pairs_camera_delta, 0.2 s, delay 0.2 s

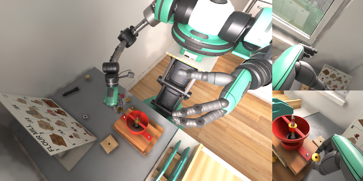R -83 97 698, 25 63 74, -29 78 -56, 10, tips 15 30 124, 15 65 125, 6 45 62, -10 43 56, -22 42 51. L 99 4 295, -92 -3 39, 26 -81 52, 96, tips 15 12 123, 21 -106 124, 4 -106 125, -13 -107 122, -28 -104 102. Base. Camera 775, 5 -57 -82

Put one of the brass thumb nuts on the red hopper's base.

R: position x=+22 y=+27 z=+1 rotation rx=+0.0 ry=-2.7 rz=-4.7 grip=-10 thumb thumb_x=+1 thumb_y=+7 thumb_z=-2 index index_x=+1 index_y=-7 index_z=-2 middle middle_x=+0 middle_y=+0 middle_z=+0 ring ring_x=+0 ring_y=+0 ring_z=+1 little little_x=+1 little_y=-1 little_z=+1 | L: position x=+0 y=+0 z=+0 | base forward=+0 left=+0 turn_left=+0.0
